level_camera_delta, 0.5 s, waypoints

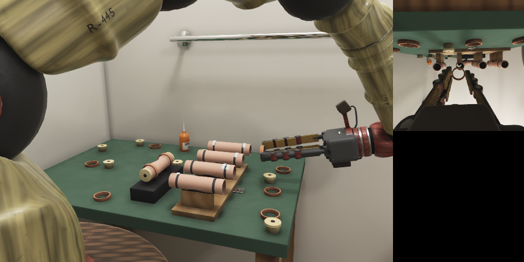R 167 252 739, -93 21 31, -31 1 -95, 36. Camera 336, -1 26 97, 100 2 0

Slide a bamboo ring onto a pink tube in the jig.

R473521500505505513491
